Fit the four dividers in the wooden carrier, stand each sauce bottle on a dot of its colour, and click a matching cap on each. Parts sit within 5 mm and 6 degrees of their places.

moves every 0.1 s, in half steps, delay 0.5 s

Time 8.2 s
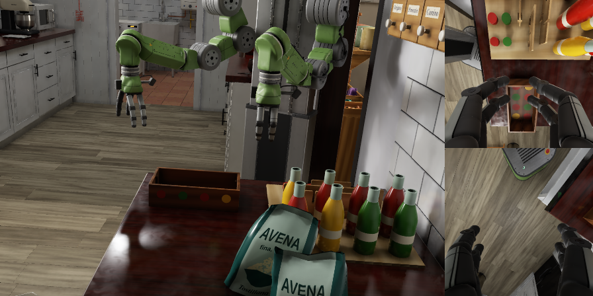C519 R422610626500600500553500415126t518426647i518574647m482574647r482426647e483560673 L534597557500600500494500400031t518524647i518476646m482476646r482524646e572562619

L593550460
L583560462
L566564466
L550562474
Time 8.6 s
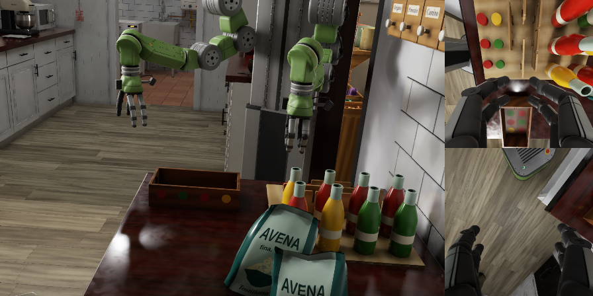C519 R422609626500600500553500415126t518426647i518574647m482574647r482426647e483560673 L556602549500600500494500400031t518524647i518476646m482476646r482524646e578564619

L530548484
L515530490
L505514497500498500500
hold
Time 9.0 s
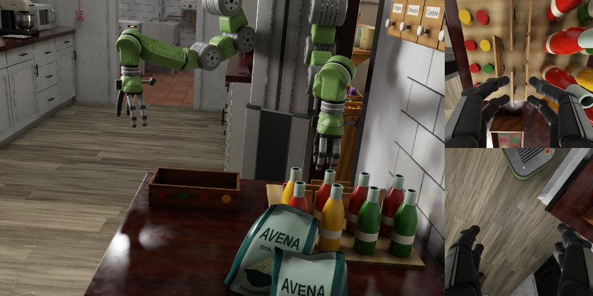C519 R422609626500600500553500415126t518426647i518574647m482574647r482426647e483560673 L575612540500600500495500400031t518524647i518476646m482476646r482524646e581567615

hold
hold
hold
hold
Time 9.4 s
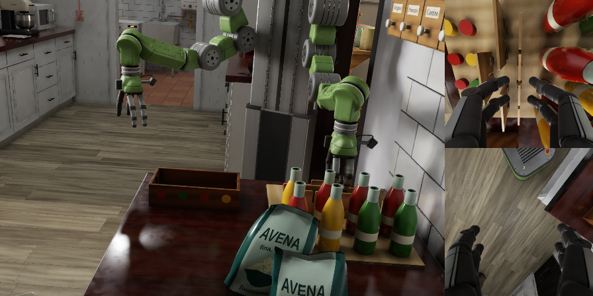C519 R422609626500600500553500415126t518426647i518574647m482574647r482426647e483560673 L583623536500600500495500400031t518524647i518476646m482476646r482524646e583571612

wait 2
L499508503t500495500i500505500m500505500r500495500
L499518503497500499500
L501528502t500495500
L502534503t500495500i500505500m500505500r500495500
L502530503t500495500i500505500m500505500r500495500
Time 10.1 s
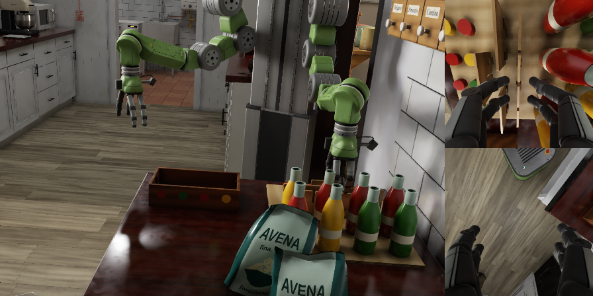C519 R422609626500600500553500415126t518426647i518574647m482574647r482426647e483560673 L583623535500600500496500400031t518524647i518476646m482476646r482524646e583571612

L501520502t500495500i500505500r500495500
Lt500495500i500505500m500505500r500495500
L501502502t500495500i500505500m500505500r500495500
Lt500495500i500505500m500505500r500495500
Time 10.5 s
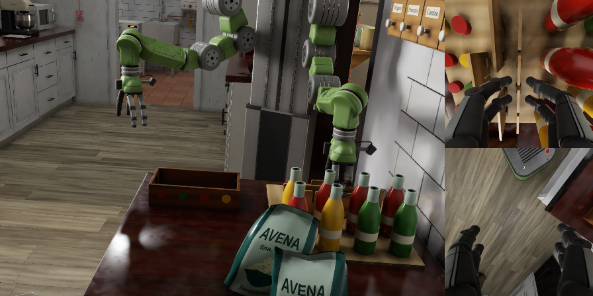C519 R422609626500600500553500415126t518426647i518574647m482574647r482426647e483560673 L583628535500600500496500400021t518519647i518481646m482481646r482519646e583573612

Lt500495500i500505500m500505500r500495500
Lt500495500i500505500m500505500r500495500
Lt500500499i500501500m500501500r500495500
Lt500496498i500506497m500506497r500494497
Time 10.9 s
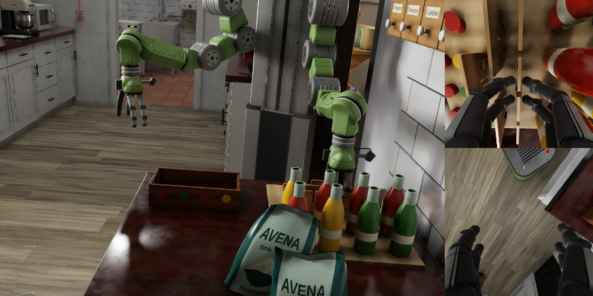C519 R422609626500600500553500415126t518426647i518574647m482574647r482426647e483560673 L583632535500600499496499400009t518512647i518487647m482487647r482513647e583575613

Lt500491496i500513494m500512494r500489494
L501498502t500488494i500518491m500517491r500484491
L501484502i500517492m500516492
L499468503501500502500
L498444501t500489495r500485493
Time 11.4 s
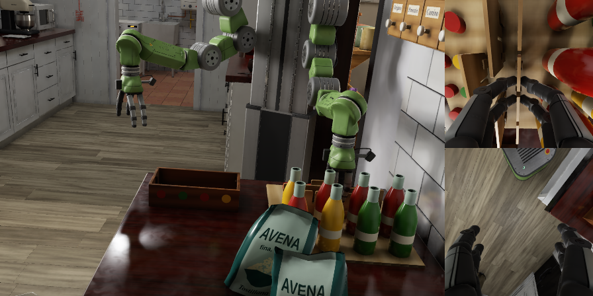C519 R422609626500600500553500415126t518426647i518574647m482574647r482426647e483560673 L583632536500600499496499400002t518509647i518490647m482490647r482508647e583575613

L499426503
L497416502
L489422505
L467440507
L442464513
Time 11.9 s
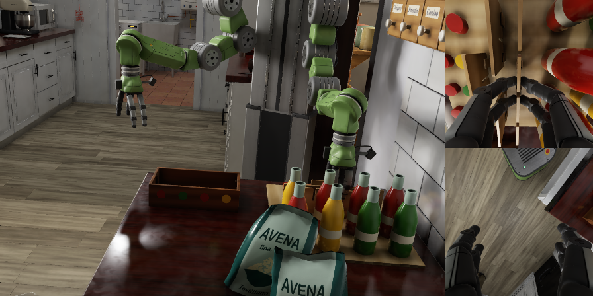C519 R422609626500600500553500415126t518426647i518574647m482574647r482426647e483560673 L583629536500600500496500400000t518507646i518491646m482492646r482507646e583574613

L419484518
L401494522
L393500525
L393498525
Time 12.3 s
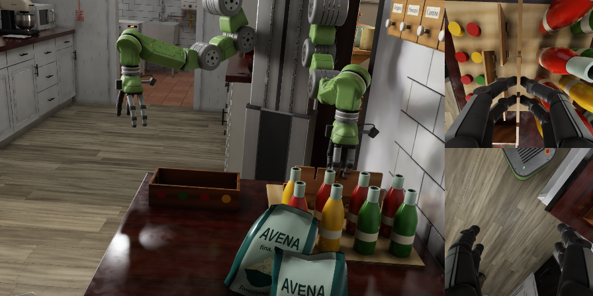C519 R422609626500600500553500415126t518426647i518574647m482574647r482426647e483560673 L582613536500600499496499400000t518507646i518491646m482492646r482507646e583568611

L393498525
L393498522
L392498523
L392498523
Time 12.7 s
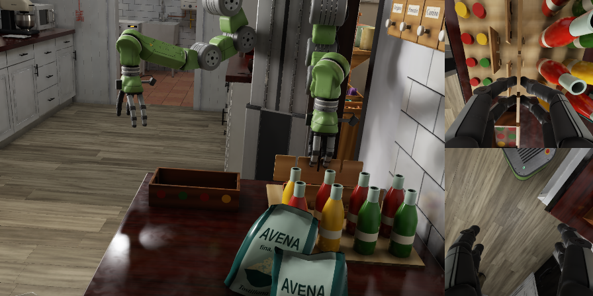C519 R422609626500600500553500415126t518426647i518574647m482574647r482426647e483560673 L566608539500600500496500400000t518507646i518491646m482492646r482507646e579566612

L393498522
L393498522
L394498524
L393498525
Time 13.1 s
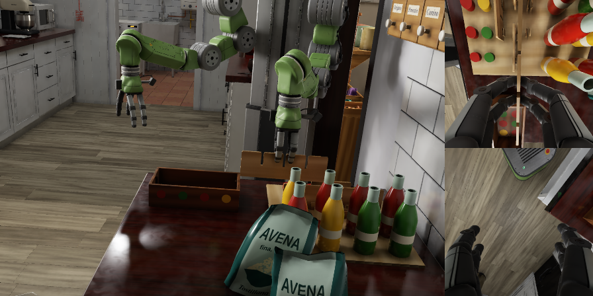C519 R422609626500600500553500415126t518426647i518574647m482574647r482426647e483560673 L542608544501600500496500400000t518507646i518491646m482492646r482507646e572567612

L393500522
L395504521
L408512520
L428518517
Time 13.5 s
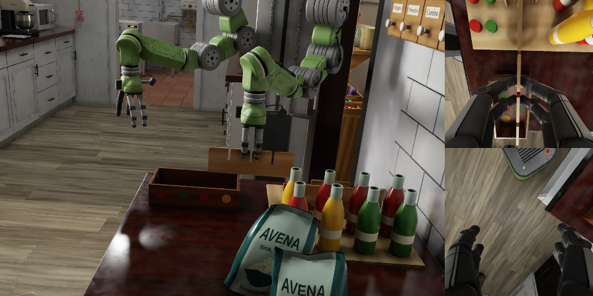C519 R422609626500600500553500415126t518426647i518574647m482574647r482426647e483560673 L519608549501600500496500400000t518507646i518491646m482492646r482507646e563567608

L451516512
L471512506
L489506502
hold
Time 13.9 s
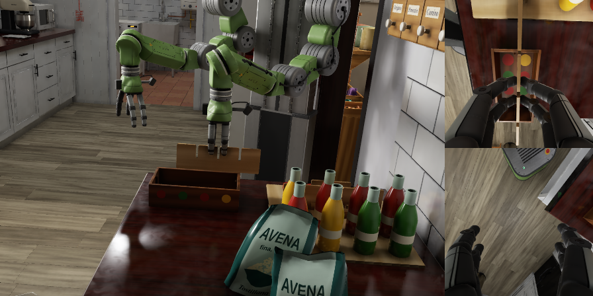C519 R422609626500600500553500415126t518426647i518574647m482574647r482426647e483560673 L496609554501600500496500400000t518507646i518491646m482492646r482507646e550565605

hold
hold
hold
hold
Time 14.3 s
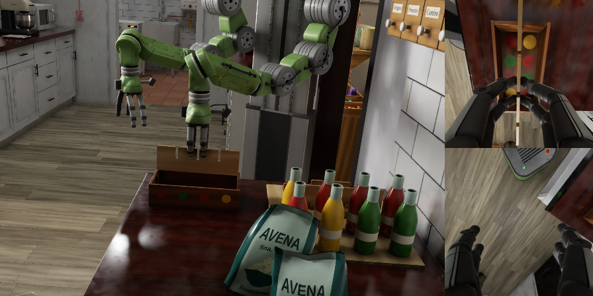C519 R422610626500600500553500415126t518426647i518574647m482574647r482426647e483560673 L484612556501600500496500400000t518507646i518491646m482492646r482507646e543565604

L504498500
hold
L504498500
hold
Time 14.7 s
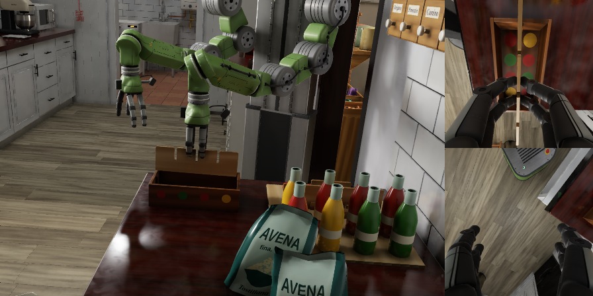C519 R422610626500600500553500415126t518426647i518574647m482574647r482426647e483560673 L483613556500600500496500400000t518507646i518491646m482492646r482507646e543565604

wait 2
L500504500500500493500
L500508500500500486500
L500514500500500488500
L501516502
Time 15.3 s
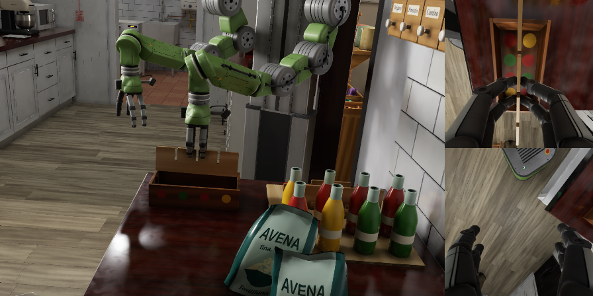C519 R422610626500600500553500415126t518426647i518574647m482574647r482426647e483560673 L484613556500600500496500400000t518507646i518491646m482492646r482507646e543565604

L497512502
L494502501
L497500502
L501504502499500503500
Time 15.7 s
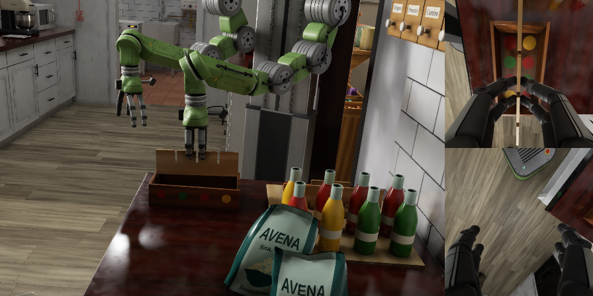C519 R422609626500600500553500415126t518426647i518574647m482574647r482426647e483560673 L484614556505600500496500400000t518507646i518491646m482492646r482507646e541564603

L504510500500500507500i500517491m500515493
L507518500500500512500
L510524501499500510500
L510530501500500507500
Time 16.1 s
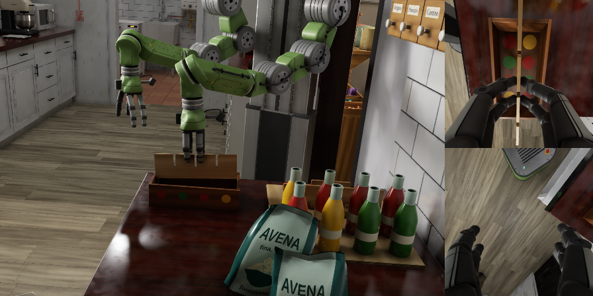C519 R422609626500600500553500415126t518426647i518574647m482574647r482426647e483560673 L482617556507600500496500400000t518507646i518491646m482492646r482507646e539564602

L506542501
L504552502
L503546501
L503534501
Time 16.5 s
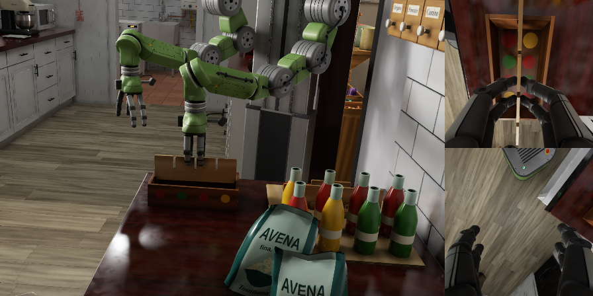C519 R422610626500600500553500415126t518426647i518574647m482574647r482426647e483560673 L483620556502600500496500400000t518507646i518492646m482492646r482507646e541566603

L503518501
hold
L504502502
hold
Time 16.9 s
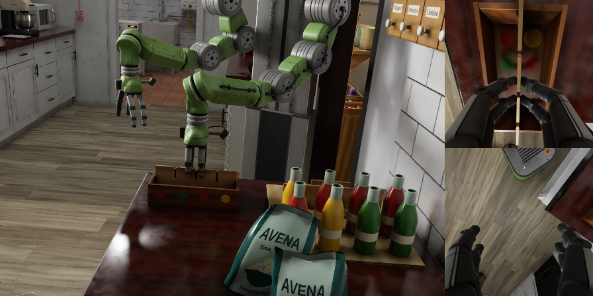C519 R422610626500600500553500415126t518426647i518574647m482574647r482426647e483560673 L483629556500600500496500400000t518507646i518492646m482492646r482507646e544570604

Lt500492497i500513494m500511495r500489495
Lt500497499i500504499m500504499r500496499
L504498502t500501500i500499500m500499500r500501500
L504486502t500501500i500499500m500499500r500501500
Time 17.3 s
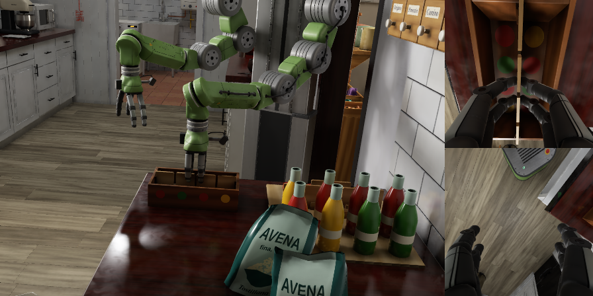C519 R422609627500600500553500415126t518426647i518574647m482574647r482426647e483560673 L483632556500600500496500400000t518507646i518492646m482492646r482507646e544571604

L504468502t500502500i500499500m500498500r500502500
L506446501t500502499i500498499r500502499
L513434501t500506500i500495500m500495500r500506500
L534442498t500511500i500489500m500489500r500511500
L556464495t500512500i500488500m500488500r500512500
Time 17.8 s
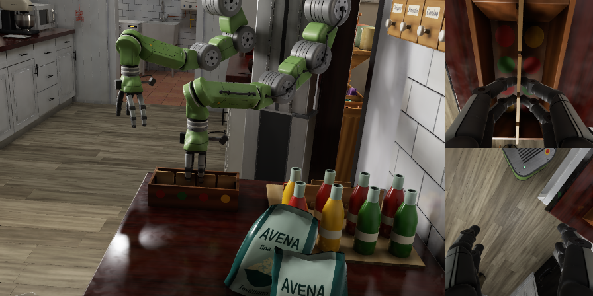C519 R422610626500600500553500415126t518426647i518574647m482574647r482426647e483560673 L483632556500600500496500400002t518509647i518490647m482490647r482509647e544571604

L582484491t500508500i500491500r500509500
L604496489
L616500489
L617500488
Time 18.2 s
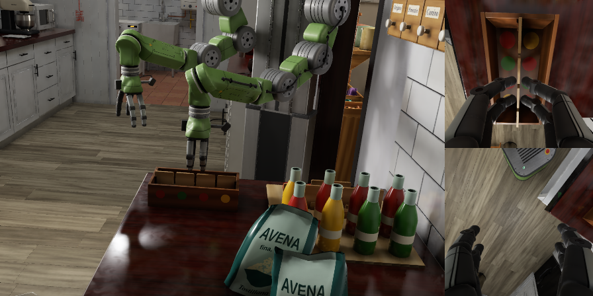C519 R422610626500600500553500415126t518426647i518574647m482574647r482426647e483560673 L485621556499600500496500400011t518514646i518487646m482487646r482513646e544569604

L617502488
L617502490501500497500
L617502490
Re499502498 L617504488e545494526
